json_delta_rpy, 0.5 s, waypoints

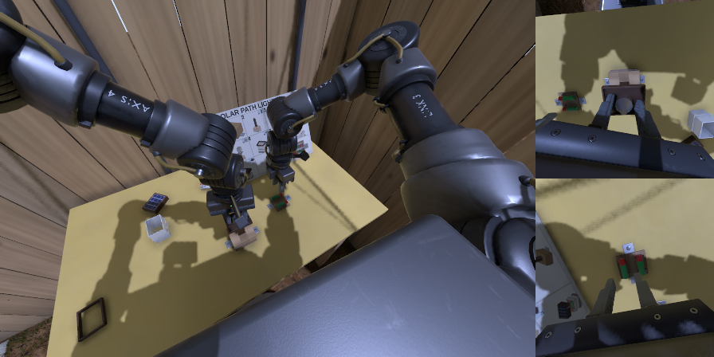R 477 -229 87, 0 0 -100, -100 -10 0, 34. L 380 -45 148, 0 -1 -100, 20 98 -1, 36. Base. Camera 120 -31 623, 58 -25 -77, -40 -92 0

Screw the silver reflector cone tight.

{"right": {"position": {"x": 0.1, "y": 0.2, "z": 0.1}}, "left": {"position": {"x": 0.4, "y": 0.2, "z": 0.5}, "rotation": {"roll": 0.3, "pitch": 0.0, "yaw": 28.8}, "grip": 0.35}}
